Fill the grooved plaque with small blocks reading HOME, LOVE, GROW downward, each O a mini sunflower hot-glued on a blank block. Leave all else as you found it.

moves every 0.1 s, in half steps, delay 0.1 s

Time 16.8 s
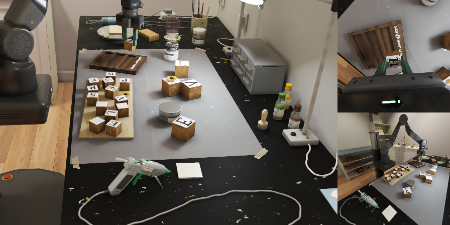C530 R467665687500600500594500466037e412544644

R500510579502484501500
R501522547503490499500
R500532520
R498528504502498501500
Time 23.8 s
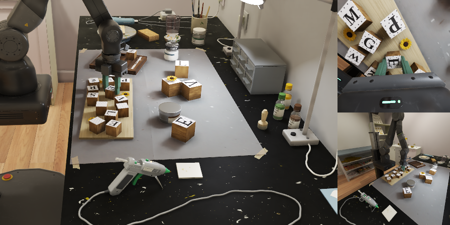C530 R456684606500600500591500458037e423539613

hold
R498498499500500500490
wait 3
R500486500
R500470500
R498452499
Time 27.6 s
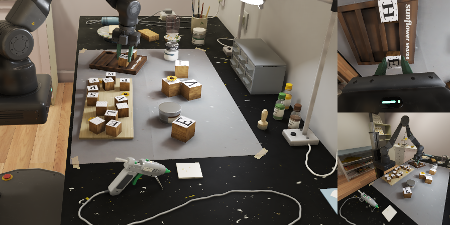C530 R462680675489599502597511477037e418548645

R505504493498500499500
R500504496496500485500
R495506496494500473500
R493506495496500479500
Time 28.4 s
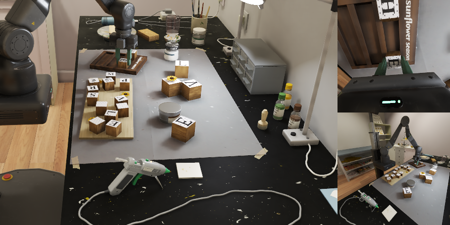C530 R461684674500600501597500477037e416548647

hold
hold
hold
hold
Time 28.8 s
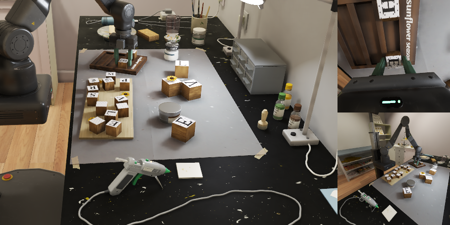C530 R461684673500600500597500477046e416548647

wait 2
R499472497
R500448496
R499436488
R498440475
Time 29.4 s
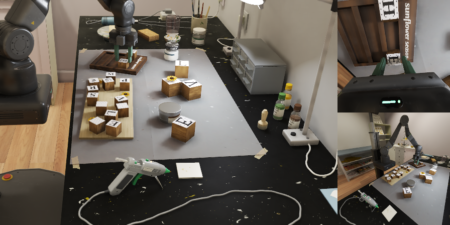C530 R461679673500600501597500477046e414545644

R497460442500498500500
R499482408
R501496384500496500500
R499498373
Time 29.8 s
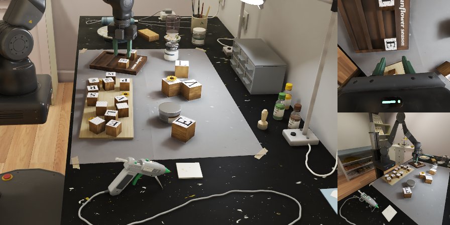C530 R461670661500600501597500478046e410539634

R499498368498496499500
R499498368498496499500
R499500368497496501500
R499500368497496501500
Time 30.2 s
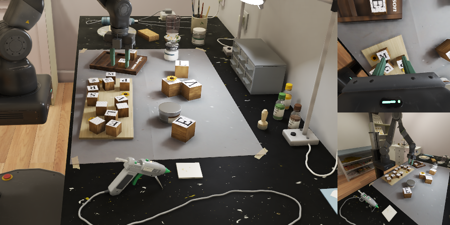C530 R461670634500600501598500481046e410535621

R499500368500496500500
R499500368500496500500
R501500369498496499500
R501500369498496499500
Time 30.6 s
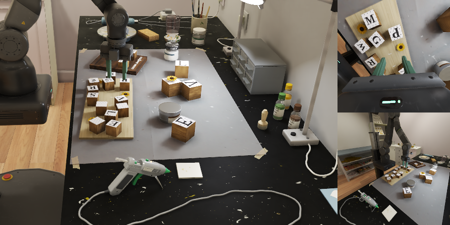C530 R461670605500600501599501484046e412533608

R499500368498496499500
R500500371498496499500
R501506380497496501500
R500514395497496501500
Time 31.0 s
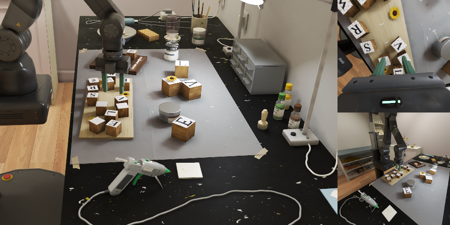C530 R461670577500600501599500486046e414533594

R501512428
R501508463
R499502487
hold
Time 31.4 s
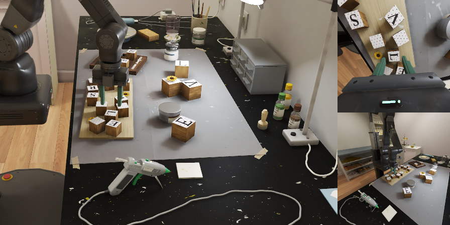C530 R461672561500600501599500488046e418536586

R500500500
hold
hold
hold
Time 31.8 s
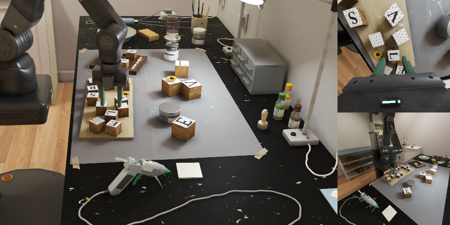C530 R461673560500600500599500488046e419536586

hold
hold
R499498502
R498498504
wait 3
R498512499
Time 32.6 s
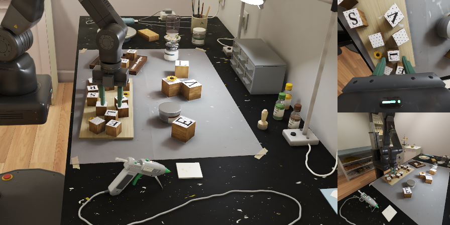C530 R461673561500600500599500488046e418536586

R497526501
R497540501
R497544501
R498538499
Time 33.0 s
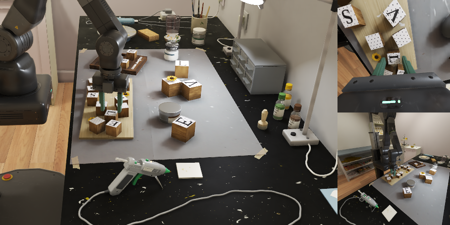C530 R461679561500600500599500488046e423538585

R500526500
R499512502
hold
hold
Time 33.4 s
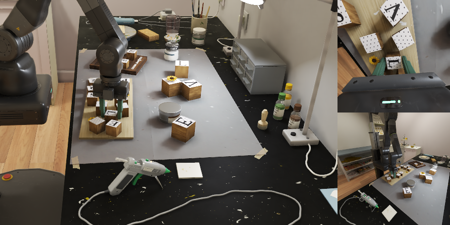C530 R461684561500600500599500488046e429542584

R498498499500500500485
hold
hold
hold
hold
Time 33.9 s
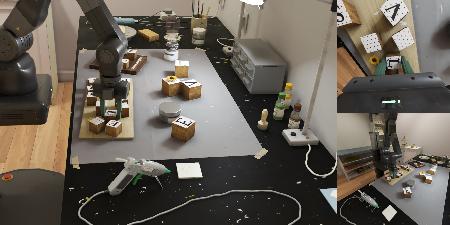C530 R461684560499600500599501488037e429542584

hold
hold
R499498502501500498490
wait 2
R498486499
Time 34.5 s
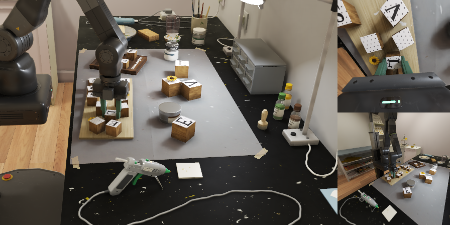C530 R461684561500600501599500488037e429542584

R500470500
R497452501
R498438504
R497432512
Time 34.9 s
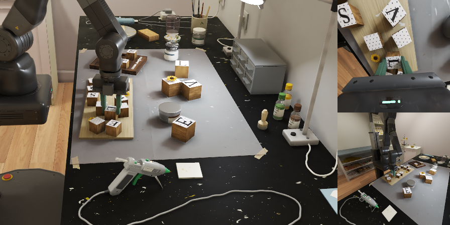C530 R461678560500600501599500488037e423538585

R497434527
R496456559499502502500
R494480593
R493496619500502500500
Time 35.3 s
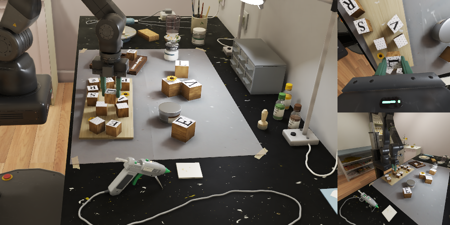C530 R461665567500600500599500487037e411532591

R493500630501504498500
R493500635
R493500635502502501500
R493500635502504501500
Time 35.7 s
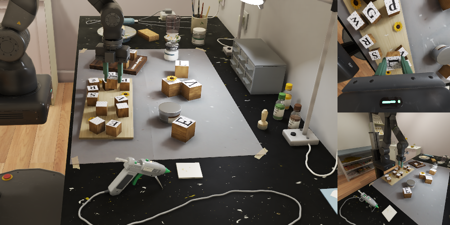C530 R459665594500600499599500485037e406531602

R493500635
R491500634503502499500
R494500633503504499500
R494500633
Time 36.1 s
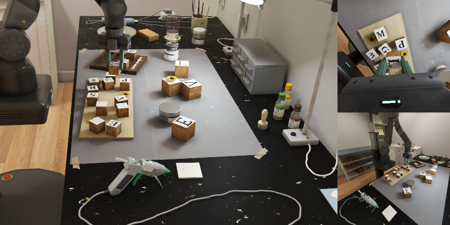C530 R458665623500600499599500483037e404531614

R493500635502502501500
R493500635502504501500
R494500633
R495500634502502501500
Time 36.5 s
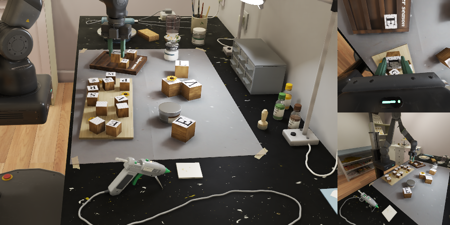C530 R456665652500600499598500481037e404534627

R493500635502504501500
R493500635
R494500631503502499500
R495502620503502499500
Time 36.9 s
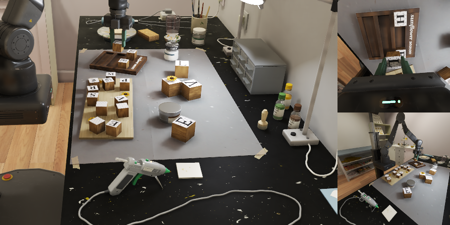C530 R455665682500600499598500479037e405540641

R494508602502504501500
R497522566
R499534532
R500530509
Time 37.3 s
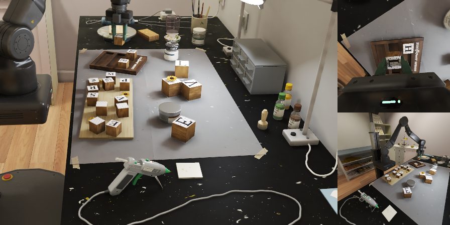C530 R454667703500600499597500477037e406548654

R500520500
R499510497
hold
hold
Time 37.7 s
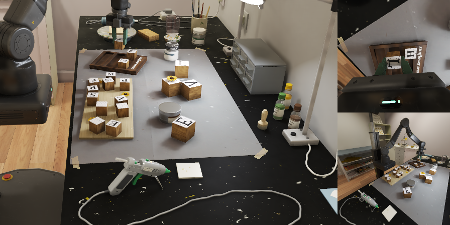C530 R454672705500600500597500477037e407550657

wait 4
R500498496
hold
hold
hold
R500508496
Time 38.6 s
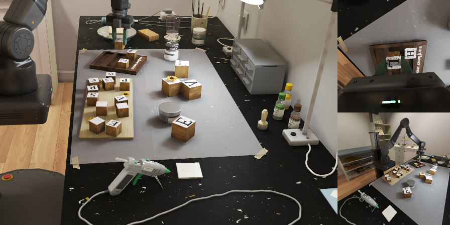C530 R454672705500600500597500477037e407550656

R501520494
R502530496502500510500
R501534498504500519500
R501528498505500518500
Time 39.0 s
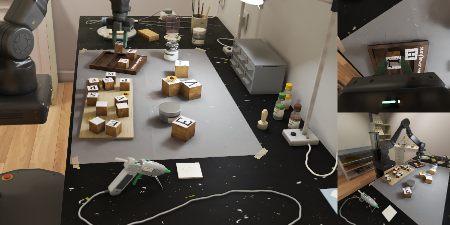C530 R455677704497600500597503477037e409552658

R501518498505500513500
R503508499
R506504496500500500500
R501504498496500485500
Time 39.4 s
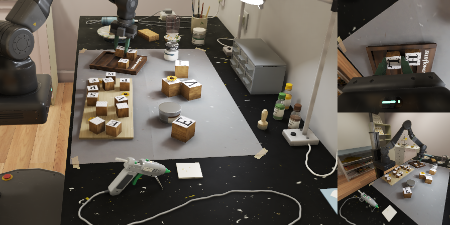C530 R455681704487599504596514477037e415556659

R499508502492500473500
R496508505494500478500
R496506505
R497504501
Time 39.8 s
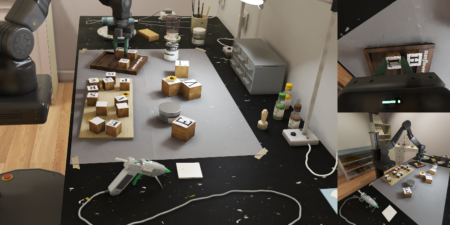C530 R455683705500600500597500477037e411556662

R498500499502500501510
R499498497502500501509
R499498497500500500500
hold
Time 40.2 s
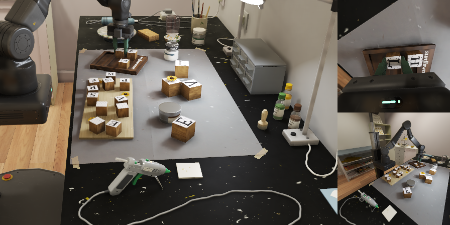C530 R455684705500600500597500476037e410556662

hold
R498498499
hold
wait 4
R499474497
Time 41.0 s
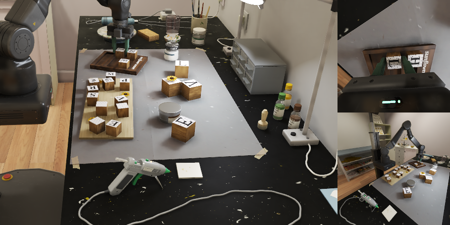C530 R455684705500600500597500477046e410556662

R499448497
R500436489500498500500
R500440476500494500500
R502460446500486500500
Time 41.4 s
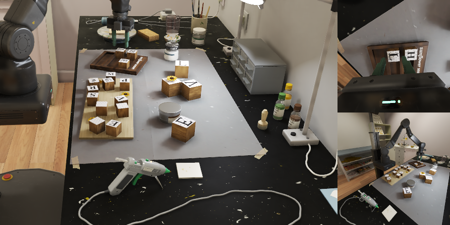C530 R455674704500600500597500478046e408552658

R503482414500480500500
R507494391500474500500
R507498381500470500500
R507498376500468500500
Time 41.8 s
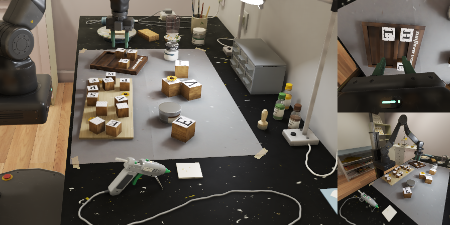C530 R457670685500600500600500494046e407544647

R506498373500468500500
R506498373498468499500
R508500374498470499500
R508500374500470500500
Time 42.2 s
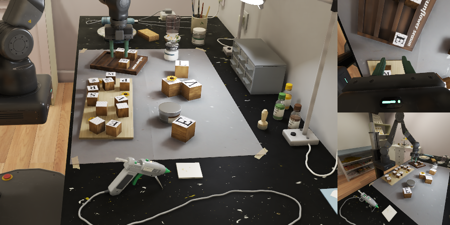C530 R458670657500600500598500518046e408538633

R508498374500468500500
R508498374498468499500
R508498374498468499500
R508500374498468499500
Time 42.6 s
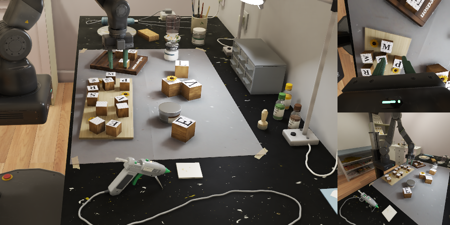C530 R460670630500600501591500541046e409534620

R508500374498470499500
R507500376497470501500
R508498374498468499500
R508498374498468499500
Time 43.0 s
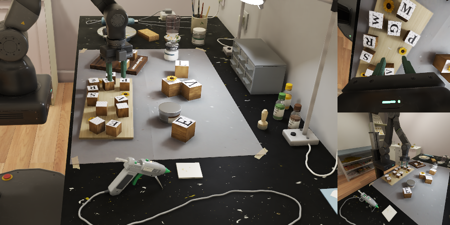C530 R461670603500600501579500561046e411533608

R508500374498468499500
R509500375497468501500
R509500375497468501500
R509500375498470499500
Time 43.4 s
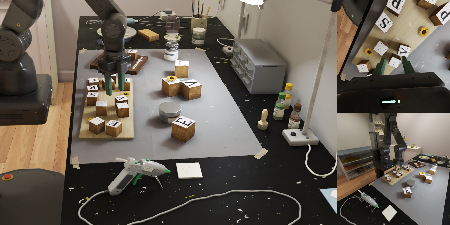C530 R463670576500600501562500578046e415534596

R509500375498470499500
R509506386498472499500
R508514403498476499500
R505512434497484501500
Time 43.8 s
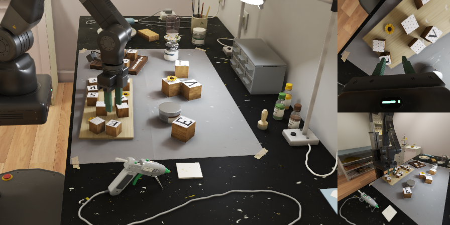C530 R464671550500600501544499590046e419536582

R502506466497490501500
R501502487
R501500498
hold
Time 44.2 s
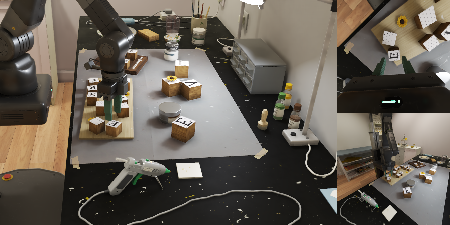C530 R465673543500600500538500592046e422539577

hold
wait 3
R498500504
hold
hold
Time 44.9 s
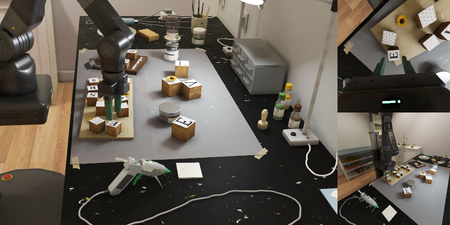C530 R465673544500600500538500592046e422539577

hold
R497512501
R499526502
R499538502
R499544502
